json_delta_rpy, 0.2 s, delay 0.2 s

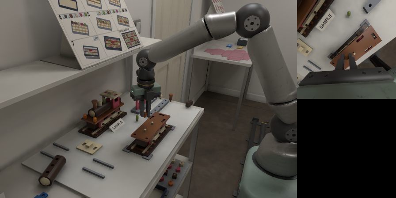R 547 86 131, 0 -1 -100, -63 -78 1, 14. Base. Camera 165 837 591, 40 -81 -43, -89 -46 4

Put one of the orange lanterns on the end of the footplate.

{"arm": {"position": {"x": -0.5, "y": 27.3, "z": -11.7}, "rotation": {"roll": 0.1, "pitch": 0.4, "yaw": 3.3}, "grip": 0.08}}
